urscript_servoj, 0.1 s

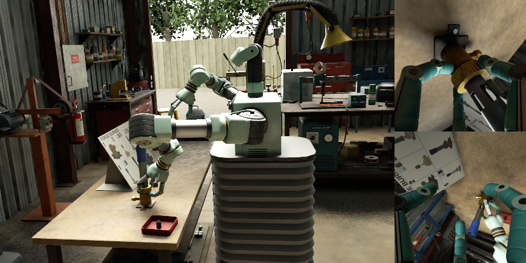R joints 110 67 -75 137 -120 105 86, 416 -252 325, 51 18 -84, -63 75 -22, 80, tips 0 -48 147, 41 24 146, -42 24 146. L joints 98 25 -124 127 -163 74 140, 483 55 69, 53 -21 -82, 70 65 29, 48, tips 0 39 146, 17 -10 142, -31 -22 146. Torso joints 405. Base. Camera 22 1475 653, 16 -96 -22, -99 -15 -5
servoj([1.9145, 1.1644, -1.3076, 2.3859, -2.0879, 1.8301, 1.4976]) # right
rq_move(111) # right
set_thumb([0.000, -0.048, 0.147]) # right
set_index([0.041, 0.024, 0.146]) # right
set_middle([-0.042, 0.024, 0.146]) # right
servoj([1.7166, 0.4311, -2.1586, 2.2210, -2.8533, 1.2897, 2.4504]) # left
rq_move(168) # left
set_thumb([0.000, 0.039, 0.146]) # left
set_index([0.017, -0.010, 0.142]) # left
set_middle([-0.031, -0.022, 0.146]) # left
set_torso([0.405])
set_base([0.000, 0.000, 0.0000])

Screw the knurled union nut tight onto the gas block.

servoj([1.9109, 1.1661, -1.3088, 2.3883, -2.0907, 1.8272, 1.4996]) # right
set_index([0.041, 0.024, 0.147]) # right
servoj([1.7217, 0.5840, -2.1658, 2.1448, -2.6282, 0.8580, 2.0404]) # left
rq_move(177) # left
set_thumb([0.000, 0.033, 0.145]) # left
set_index([0.025, -0.015, 0.145]) # left
set_middle([-0.027, -0.013, 0.145]) # left
set_torso([0.406])
set_base([0.000, 0.000, -0.0002])
